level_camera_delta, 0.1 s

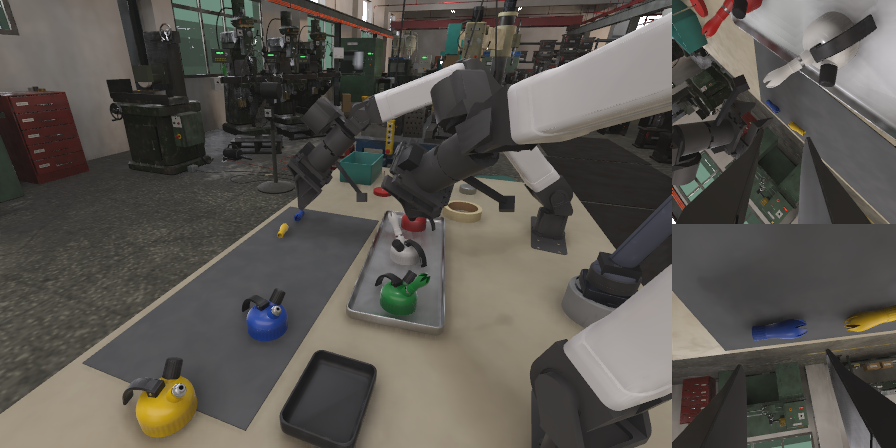R -70 311 794, -66 74 12, -18 0 -98, 66. L 140 223 551, -38 58 72, -38 61 -70, 33. Camera 363, 0 43 90, 100 -1 0

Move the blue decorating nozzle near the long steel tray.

R495506501500500500500 L500500500
